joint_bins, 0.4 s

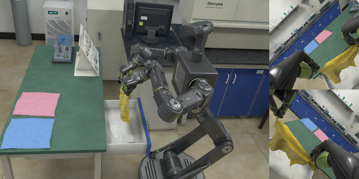R joints 76 36 -61 132 52 -103 71, 417 -83 1011, 8 2 -100, 98 18 8, 0, tips 17 46 122, 23 56 126, 5 49 122, -10 43 56, -22 42 51. L joints 102 45 -78 132 67 -90 77, 418 107 1060, 10 -2 -99, -98 15 -11, 0, tips 14 -41 124, 26 -46 124, 7 -47 126, -10 -43 56, -22 -42 51. Torso joints 381. Base. Camera 615 1368 1918, -15 -82 -55, -99 12 9

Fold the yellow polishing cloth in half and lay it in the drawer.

117 135 124 143 121 129 136 0 128 128 128 128 128 128 128 128 128 128 128 128 128 128 128 122 125 124 141 123 123 143 0 128 128 128 128 128 128 128 128 128 128 128 128 128 128 128 128 128 128 128
